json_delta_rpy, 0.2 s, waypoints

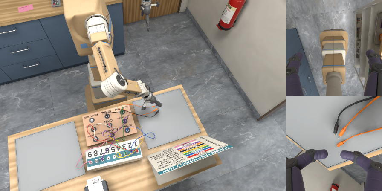R 293 -522 101, 42 -5 -90, -63 70 -33, 23, tips 0 -20 130, 0 19 131. L 347 -19 348, 0 0 -100, 0 -100 0, 126, tips 0 75 146, 0 -74 147. Base. Camera 21 -1063 1310, 15 45 -88, 97 -26 3

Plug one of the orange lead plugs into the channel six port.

{"right": {"position": {"x": 0.1, "y": -0.2, "z": -8.9}, "rotation": {"roll": 14.7, "pitch": 3.6, "yaw": -13.1}, "index": {"index_x": 0.0, "index_y": -0.1, "index_z": 0.7}}, "left": {"position": {"x": -0.1, "y": 0.0, "z": 0.0}}, "base": {"forward": -0.2, "left": -0.1, "turn_left": 0.0}}
